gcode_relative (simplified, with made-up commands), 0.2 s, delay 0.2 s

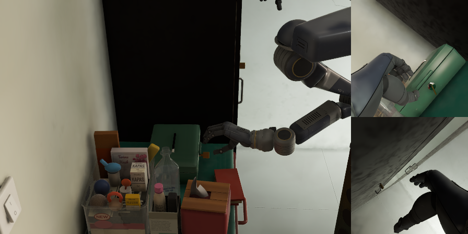R 458 76 428, 0 0 -100, 100 0 0, 96, tips 15 -12 123, 21 106 124, 4 106 125, -13 107 122, -28 104 102. L 161 443 90, 33 70 -63, -55 -40 -73, 34, tips 15 -20 125, 21 -70 126, 4 -69 125, -13 -71 122, -27 -73 109. Camera -1004 970 984, 81 -28 -52, -35 -94 -4

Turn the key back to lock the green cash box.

T2 G91 G1 X-0.6 Y-2.7 Z-2.3 A3.7 B5.1 C-4.5 S21.3
T2 M100 (thumb) 0.0 -5.0 -1.0
T2 M100 (index) 0.0 2.5 -0.1
T2 M100 (middle) 0.0 2.5 -0.1
